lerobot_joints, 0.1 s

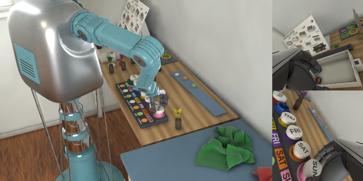R joints 21 90 -83 124 -22 -33 103, 260 -380 69, 0 0 -100, 100 10 0, 43, tips 15 17 124, 21 75 126, 3 75 125. L joints 18 57 -8 112 45 -77 28, 472 400 243, 0 0 -100, -100 -8 0, 47, tips 15 -16 125, 21 -78 126, 4 -78 126. Torso joints 414. Base. Camera -688 -1311 983, 56 64 -52, 72 -69 -8
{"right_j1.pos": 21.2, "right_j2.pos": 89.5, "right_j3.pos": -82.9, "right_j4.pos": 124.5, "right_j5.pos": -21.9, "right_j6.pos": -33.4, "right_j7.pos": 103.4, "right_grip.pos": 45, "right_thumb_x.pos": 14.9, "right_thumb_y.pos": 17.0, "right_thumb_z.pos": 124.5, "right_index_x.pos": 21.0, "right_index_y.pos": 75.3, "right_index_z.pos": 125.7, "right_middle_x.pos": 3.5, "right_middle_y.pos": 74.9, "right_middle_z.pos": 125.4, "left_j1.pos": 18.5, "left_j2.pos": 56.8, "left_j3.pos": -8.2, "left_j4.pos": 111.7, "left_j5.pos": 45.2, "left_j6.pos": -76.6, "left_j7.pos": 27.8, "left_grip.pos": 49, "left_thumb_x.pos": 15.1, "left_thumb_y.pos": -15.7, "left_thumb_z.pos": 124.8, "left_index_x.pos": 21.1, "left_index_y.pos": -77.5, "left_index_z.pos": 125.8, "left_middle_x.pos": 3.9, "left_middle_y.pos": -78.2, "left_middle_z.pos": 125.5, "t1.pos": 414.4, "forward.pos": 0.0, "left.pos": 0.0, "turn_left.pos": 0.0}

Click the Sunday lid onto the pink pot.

{"right_j1.pos": 20.9, "right_j2.pos": 88.5, "right_j3.pos": -83.0, "right_j4.pos": 123.3, "right_j5.pos": -22.7, "right_j6.pos": -33.4, "right_j7.pos": 103.9, "right_grip.pos": 29, "right_thumb_x.pos": 15.3, "right_thumb_y.pos": 30.8, "right_thumb_z.pos": 122.4, "right_index_x.pos": 20.4, "right_index_y.pos": 65.8, "right_index_z.pos": 124.3, "right_middle_x.pos": 3.8, "right_middle_y.pos": 69.5, "right_middle_z.pos": 124.3, "left_j1.pos": 18.5, "left_j2.pos": 56.8, "left_j3.pos": -8.2, "left_j4.pos": 111.7, "left_j5.pos": 45.2, "left_j6.pos": -76.6, "left_j7.pos": 27.7, "left_grip.pos": 49, "left_thumb_x.pos": 15.4, "left_thumb_y.pos": -15.0, "left_thumb_z.pos": 124.8, "left_index_x.pos": 21.1, "left_index_y.pos": -77.3, "left_index_z.pos": 125.8, "left_middle_x.pos": 4.0, "left_middle_y.pos": -77.8, "left_middle_z.pos": 125.5, "t1.pos": 414.4, "forward.pos": -0.1, "left.pos": -0.1, "turn_left.pos": 0.0}
